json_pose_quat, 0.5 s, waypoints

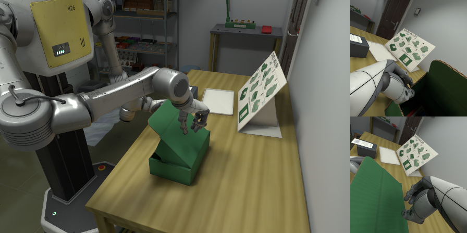R 631 -12 931, -11 1 -99, 49 87 -5, 22, tips 15 31 134, 25 70 135, 7 69 135, -11 44 71. L 538 122 863, 86 -29 -41, -32 -95 0, 1, tips 17 -41 134, 26 -58 135, 6 -57 135, -11 -47 60. Base. Camera 875 -633 1403, -37 76 -54, 90 44 0
{"right": {"position": [0.631, -0.012, 0.931], "rotation": [0.052, -0.257, -0.965, 0.010], "gripper": 0.022, "thumb": [0.015, 0.031, 0.134], "index": [0.025, 0.070, 0.135], "middle": [0.007, 0.069, 0.135], "ring": [-0.011, 0.044, 0.071]}, "left": {"position": [0.538, 0.122, 0.863], "rotation": [0.089, 0.828, -0.136, 0.537], "gripper": 0.001, "thumb": [0.017, -0.041, 0.134], "index": [0.026, -0.058, 0.135], "middle": [0.006, -0.057, 0.135], "ring": [-0.011, -0.047, 0.060]}, "base": [0.000, 0.000, 0.000]}

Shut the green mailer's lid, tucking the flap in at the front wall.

{"right": {"position": [0.612, 0.020, 0.905], "rotation": [0.070, -0.162, -0.984, 0.015], "index": [0.025, 0.069, 0.136], "middle": [0.007, 0.070, 0.135]}, "left": {"position": [0.538, 0.122, 0.862], "rotation": [0.090, 0.828, -0.137, 0.536], "gripper": 0.000, "thumb": [0.015, -0.054, 0.129], "index": [0.023, -0.049, 0.132], "middle": [0.006, -0.054, 0.133]}}
